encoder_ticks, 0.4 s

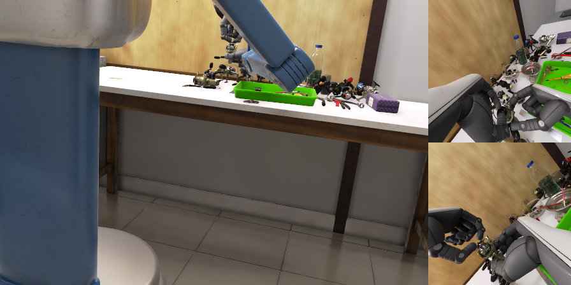R joints 28 40 -37 90 16 -11 122, 901 -222 893, 51 85 -11, 85 -52 -9, 23, tips 20 43 176, 33 87 178, 8 88 177, -15 61 79, -31 59 72. L joints 84 -4 -83 46 73 -59 25, 916 -210 951, -13 -5 -99, -88 47 9, 6, tips 26 -46 154, 26 -83 156, 9 -64 107, -14 -58 95, -30 -56 85. Torso joints 348. Camera -987 -666 1040, 93 24 -28, 27 -96 8
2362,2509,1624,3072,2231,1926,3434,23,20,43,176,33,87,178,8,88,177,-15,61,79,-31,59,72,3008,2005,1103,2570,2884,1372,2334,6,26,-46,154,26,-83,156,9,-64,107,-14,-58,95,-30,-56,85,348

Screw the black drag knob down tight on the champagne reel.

2362,2509,1624,3072,2231,1926,3434,8,25,77,164,30,65,169,9,75,172,-15,61,79,-30,59,72,3008,2005,1103,2571,2884,1372,2334,0,23,-52,154,29,-77,155,8,-63,106,-14,-58,95,-30,-56,85,348
